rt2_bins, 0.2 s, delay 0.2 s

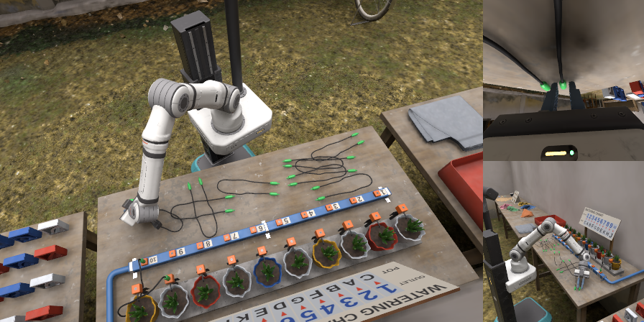R 220 -560 19, -62 -33 -71, 48 -88 -1, 19. Base. Camera 802 -364 969, -45 26 -85, 56 83 -5

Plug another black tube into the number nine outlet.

0 128 128 127 128 128 128 210 128 128 128
